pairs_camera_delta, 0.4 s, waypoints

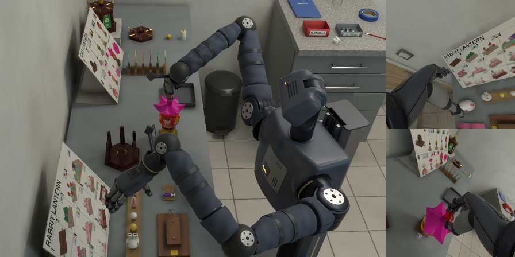R -94 -129 1898, -6 73 68, -18 -68 71, 20, tips 15 29 124, 23 63 125, 6 64 125, -10 42 56, -22 42 51. L -183 201 1368, -6 73 68, 93 -20 30, 96, tips 15 12 123, 21 -106 124, 4 -106 125, -13 -107 122, -28 -104 102. Base. Camera 1429, 6 -73 -68

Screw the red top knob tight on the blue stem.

R: position x=+1 y=+1 z=+0 rotation rx=-2.6 ry=+26.8 rz=+24.2 grip=-15 thumb thumb_x=+2 thumb_y=+13 thumb_z=-4 index index_x=-1 index_y=-6 index_z=-2 middle middle_x=-1 middle_y=-8 middle_z=-3 ring ring_x=+0 ring_y=+0 ring_z=+0 little little_x=+1 little_y=+0 little_z=+0 | L: position x=+0 y=+0 z=+0 rotation rx=+0.1 ry=+0.0 rz=+0.0 | base forward=+0 left=+0 turn_left=+0.0
